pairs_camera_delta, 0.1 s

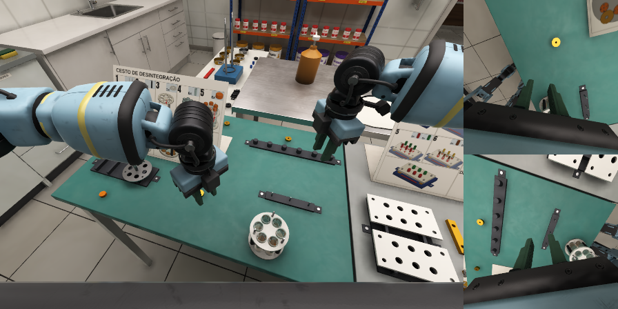R 232 -9 515, 1 68 73, 20 72 -67, 30. L -63 98 487, 1 68 74, 75 -49 44, 30. Base. Head 0 47. Camera 561, 0 -68 -73

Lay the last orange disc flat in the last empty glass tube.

R: position x=+0 y=+0 z=+0 | L: position x=-54 y=-8 z=+10 rotation rx=-0.1 ry=-0.2 rz=+0.1 | base forward=+0 left=+0 turn_left=+0.0
